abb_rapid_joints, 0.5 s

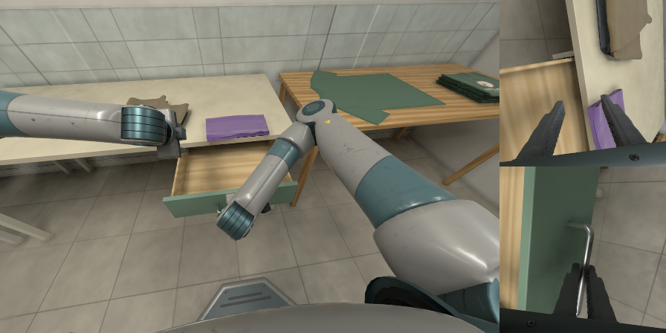R joints 85 6 -118 134 42 -97 45, 440 -1 715, 53 0 -85, -85 -1 -53, 12. L joints 105 40 -106 132 49 -82 9, 628 161 923, 70 0 -71, 71 0 70, 60. Torso joints 582. Base. Head -8 48. Camera 134 -11 1305, 66 -9 -75, -14 -99 0
T_ROB_R: MoveAbsJ [85.0,5.6,-118.5,134.3,42.4,-96.7,45.0], vmax, fine, tool0;
T_ROB_R: g_MoveTo 11.8;
T_ROB_L: MoveAbsJ [104.7,39.8,-105.7,132.1,48.7,-81.9,8.8], vmax, fine, tool0;
T_ROB_L: g_MoveTo 59.6;
Set_torso [581.6];
Set_base [0.0,0.0,0.0];
Set_head [-8.0,48.0];

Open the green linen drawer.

T_ROB_R: MoveAbsJ [84.0,4.6,-118.3,136.0,42.3,-98.3,46.7], vmax, fine, tool0;
T_ROB_R: g_MoveTo 0.4;
Set_base [0.1,0.0,0.0];
